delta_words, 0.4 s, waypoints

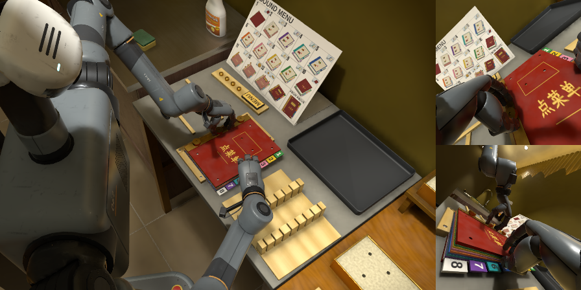R 73 1001 671, -1 77 64, -2 -64 77, 12, tips 16 33 123, 25 61 125, 6 61 124, -14 61 121. L 6 990 835, -2 100 0, -82 -1 -57, 37, tips 17 -17 124, 26 -71 124, 6 -71 125, -13 -40 66. Base. Camera 1042, -1 79 61, 100 1 0

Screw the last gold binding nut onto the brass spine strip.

R down 1 away 1 tipaway 0 close 2t502502500i500501500m500499500r500499500 L right 5 down 1 away 11 tipaway 0 close 10t501492499i500499500m500499500r500500500 B500500500
